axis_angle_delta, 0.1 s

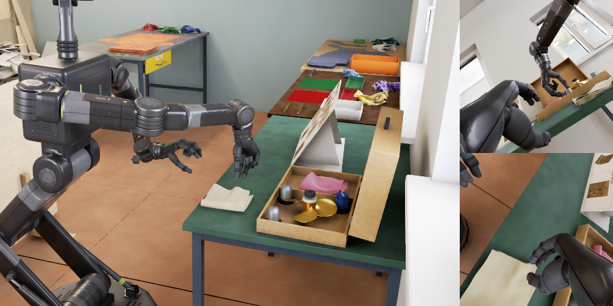R 547 109 870, -2 -41 -91, 15 90 -41, 16, tips 15 31 124, 24 62 125, 6 62 125, -10 40 66, -21 39 59. L 351 205 850, 87 -16 -47, -47 8 -88, 60, tips 15 -9 124, 24 -84 125, 6 -84 125, -10 -40 66, -21 -40 59. Base. Camera 930 -1431 1556, -24 90 -36, 96 27 2

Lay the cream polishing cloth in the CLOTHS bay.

right position: 0.4 -0.3 0.5; rotation: 0.92 0.23 0.31 1.6; gripper: 1.6; thumb: 0.0 0.0 0.0; index: 0.0 0.0 0.0; middle: 0.0 0.0 0.0; ring: 0.0 0.0 0.0; little: 0.0 0.0 0.0
left position: 0.0 0.0 0.0; rotation: 0.90 -0.43 0.07 0.1; gripper: 6.0; thumb: 0.0 -0.1 0.0; index: 0.0 0.0 0.0; middle: 0.0 0.0 0.0; ring: 0.0 0.0 -0.1; little: 0.0 0.0 -0.1
